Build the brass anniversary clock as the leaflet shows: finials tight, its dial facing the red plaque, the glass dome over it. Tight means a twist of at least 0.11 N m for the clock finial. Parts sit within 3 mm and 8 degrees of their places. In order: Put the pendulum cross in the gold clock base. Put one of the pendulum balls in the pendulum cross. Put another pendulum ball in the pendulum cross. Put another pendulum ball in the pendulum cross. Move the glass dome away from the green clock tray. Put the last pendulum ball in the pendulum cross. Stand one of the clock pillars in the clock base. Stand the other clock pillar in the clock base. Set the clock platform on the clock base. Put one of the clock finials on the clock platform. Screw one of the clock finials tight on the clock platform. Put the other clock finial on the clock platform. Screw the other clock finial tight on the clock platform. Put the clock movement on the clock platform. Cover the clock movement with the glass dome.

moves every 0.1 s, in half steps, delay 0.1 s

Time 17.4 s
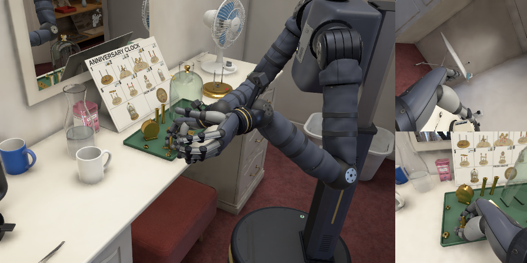C531 R483682536450578462440500580005t515531624i516560626m507543574r490540566l478539559e566647602 L494596418401488489490490599096t515512623i521394624m504394625r487393622l472396602e601649455

Rt500505500i500498500
Rt500505500i500500499
Rt500505500
Rt500505500
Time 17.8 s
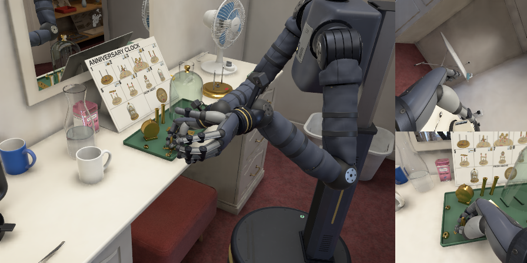C531 R483682536450578462440500580000t515537625i516557625m507543574r490540566l478539559e566647602 L494596418401488489490490599096t515512623i521394624m504394625r487393622l472396602e601649455

Rt500505500
Rt500503499i500497500
Rt500507497i501492498m500500497r500500498l501500498
Rt500501500i501496500m500501500r500500501l501500500
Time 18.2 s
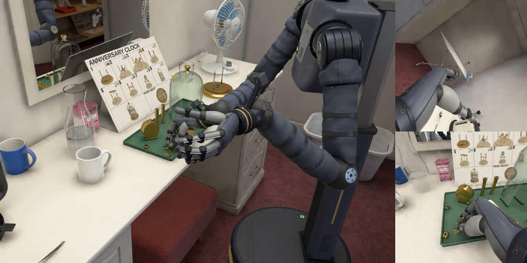C531 R483682536450578462440500580000t515542624i516556625m507543574r490540566l478539559e566647602 L494596418401488489490490599096t515512623i521394624m504394625r487393622l472396602e601649455

Ri500498500r500500501
Rt500503499i500497499m500500501r500501500
R500500500t500504498m500500497r500500497l500500498
hold
Rt500506498i501495498m500500497r500500497l500500497
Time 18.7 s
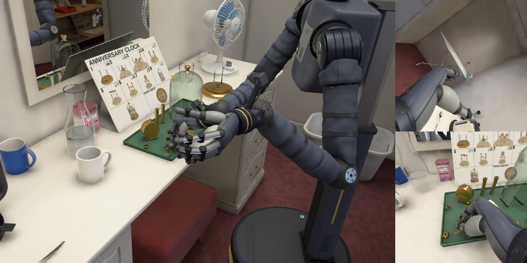C531 R482682536450578462440500580000t515543624i516554625m507544571r490540564l479539558e566647602 L494596418401488489490490599096t515512623i521394624m504394625r487393622l472396602e601649455

Rt500508498i501492498m500500497r500500497l500500497
Rm500500497r500500497
R500496500t501508497i502492497m500500497r500500497l501501498
R500494500i502491497m500500497r500500497l501501498
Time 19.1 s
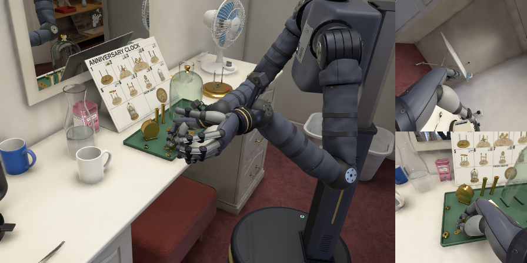C531 R482682536450578462440500580000t515543624i516554625m507544568r490540560l479539555e566647602 L494596418401488489490490599096t515512623i521394624m504394625r487393622l472396602e601649455

R500488500t501509497m500500497l501501498e492496505
R500482500t501510497i501491497m500500497r500501498l500500498
R500478502i501490496m500500497r500501498l500501498
R502480502t501512495i501488495m500501498
